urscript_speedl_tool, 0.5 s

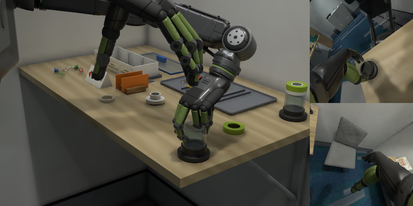R -12 165 527, 0 100 0, 100 0 -1, 96, tips 15 -12 123, 21 106 124, 4 106 125, -13 107 122, -28 104 102. L 92 422 889, 0 100 0, 83 0 56, 47, tips 16 -17 124, 24 -79 125, 6 -78 125, -10 -43 56, -22 -42 51. Base. Camera 481, 0 37 93, 100 0 0

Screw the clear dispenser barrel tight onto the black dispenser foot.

speedl(in_tool([-0.001, -0.001, 0.000, 0.00, 0.00, 0.00]), a=5) # right
rq_move(0) # right
set_thumb([0.000, 0.000, 0.000]) # right
set_index([0.000, 0.000, 0.000]) # right
set_middle([0.000, 0.000, 0.000]) # right
set_ring([0.000, 0.000, 0.000]) # right
set_little([0.000, 0.000, 0.000]) # right
speedl(in_tool([-0.001, 0.001, -0.013, -0.01, 0.00, 1.09]), a=5) # left
rq_move(127) # left
set_thumb([0.001, 0.044, 0.008]) # left
set_index([0.003, -0.021, 0.000]) # left
set_middle([-0.001, -0.019, 0.002]) # left
set_ring([0.000, 0.000, 0.000]) # left
set_little([0.000, 0.000, 0.000]) # left
set_base([0.000, 0.000, 0.000])
